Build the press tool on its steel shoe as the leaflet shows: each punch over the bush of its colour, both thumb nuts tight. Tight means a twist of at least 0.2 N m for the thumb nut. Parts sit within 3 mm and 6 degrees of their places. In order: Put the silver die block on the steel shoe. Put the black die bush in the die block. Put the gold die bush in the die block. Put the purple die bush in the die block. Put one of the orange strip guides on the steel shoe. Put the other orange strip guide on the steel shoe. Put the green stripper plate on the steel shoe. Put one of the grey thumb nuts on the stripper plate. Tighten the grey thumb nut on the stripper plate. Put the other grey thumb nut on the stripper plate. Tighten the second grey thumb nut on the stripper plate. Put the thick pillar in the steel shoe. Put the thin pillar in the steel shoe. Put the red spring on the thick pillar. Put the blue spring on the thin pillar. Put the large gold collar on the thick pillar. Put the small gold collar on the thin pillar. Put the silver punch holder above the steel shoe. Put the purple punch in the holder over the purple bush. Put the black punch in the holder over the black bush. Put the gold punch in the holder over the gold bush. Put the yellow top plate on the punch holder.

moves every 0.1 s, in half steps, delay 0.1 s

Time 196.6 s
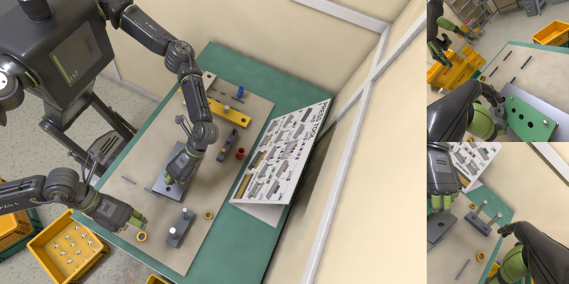C562 R453699294500600500594500465096t515489623i523605624m507605625r490540566l478539559e355655286 L487721336500600500572500569036t515479625i524428626m506428625r490460566l479461560e484666421

R500498504499474498500t500514501i500488500m500488500 L499452503500498500500
R504498507499468498500t500512500i500489500m500488500 L499450507500496500500
R504498509500466500500t500513500i500488500m500488500 L500454522500492500500
R505496511500466500500t500512500i500488500m500488500 L501460538500488500500
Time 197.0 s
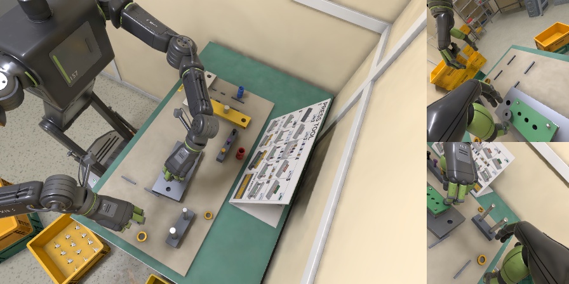C562 R454699295500600500599500484064t515508625i523585625m507587625r490540566l478539559e354654286 L487711336500600500571500571036t515479625i524428626m506428625r490460566l479461560e486662422

R506496513500464500500t500511500i500490500m500488500 L501468557498488501500e534486570
R506496513500464500500t500503500i500495500m500495500 L500474572498488501500
R507496514500464500500t500502500i500497500m500495500 L499480579500486500500
R507498514500466500500t500499500m500499500 L495486576500486500500
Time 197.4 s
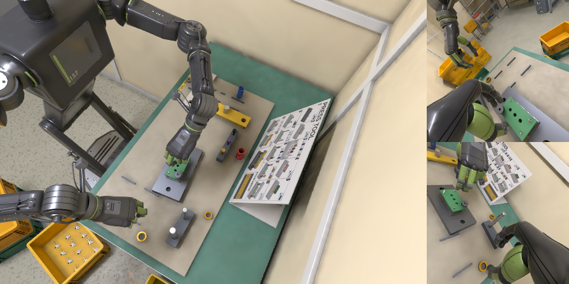C562 R455699297500600500599500511041t515518625i523574625m507575625r490540566l478539559e356655286 L488705349500600499563500577036t515479625i524428626m506428625r490460566l479461560e494659438

R507498514500466500500t500504499i500497499m500497499r500500499 L495492572501488502500
R509500518500464500500t500503500i500499500m500499500r500500501 L498496568501490502500
R512500519500464500500t500504500i500498500m500498500r500500499 L500500567501492502500
R513498522500466500500t500499500i500501500m500501500r500500501 L500502567500492500500e503496565
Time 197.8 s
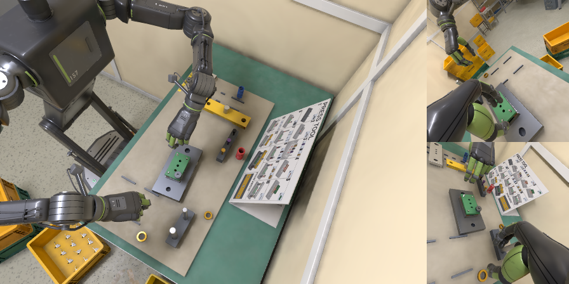C562 R457699300500600500593500538036t515521624i523572625m507573625r490540566l478539559e360657286 L487704364500600500556500583036t515479625i524428626m506428625r490460566l479461560e497659455

R514498524500466500500t500499500m499500500e537508498 L501502569500490500500
R515500526500464500500t500499500m499500500e539506498 L501502571500490500500
R516498528500464500500m500499500 L501502571501492502500
R516500528500466500500 L501502569501492502500
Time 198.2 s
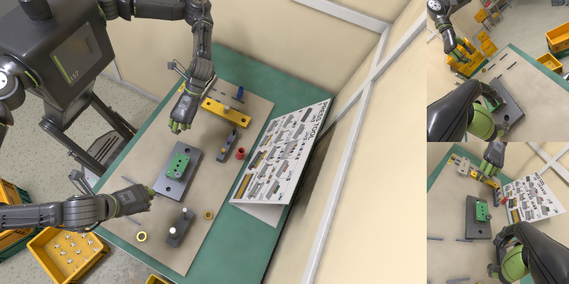C562 R461700305500600500579500561037t515521624i523572625m506573625r490540566l478539559e368659285 L488705379500600499550500587036t515479625i524428626m506428625r490460566l479461560e497659472

R517500525500466500500 L502504568500490500500
R517500525500464500500 L502506568500490500500
R517502525500464500500 L502506568500490500500
R517502525500466500500 L502506568502492499500
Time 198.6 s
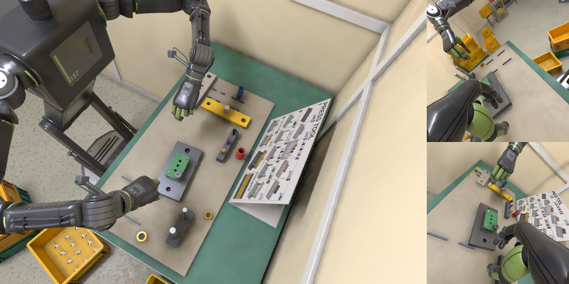C562 R465700310500600501560500580037t515521624i523572625m506572625r490540566l478539559e378661286 L488706394500600499543501590036t515479625i524428626m506428625r490460566l479461560e494659487

R520502526500466500500 L501506569503492501500e473490562
R520504526498466501500 L501506569501490502500
R517504525498466501500 L501506566500490500500
R517502525500464500500 L501508566500492500500
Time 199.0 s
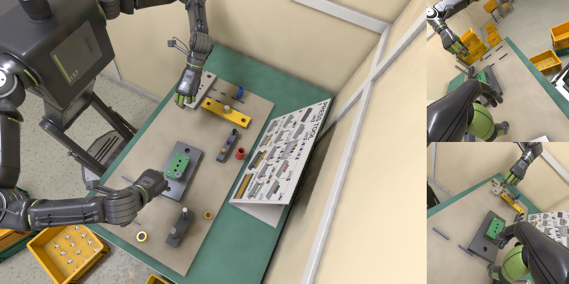C562 R469701315499600500537500593037t515521624i523572625m506572625r490540566l478539559e389663288 L489708409500600500537500593036t515479625i524428626m506428625r490460566l479461560e487658502

R520502526500464500500 L501508566500492500500
R522504527500466500500 L501508564500490500500
R522504527500466500500 L500508563500490500500
R520504526500466500500 L501508560500490500500
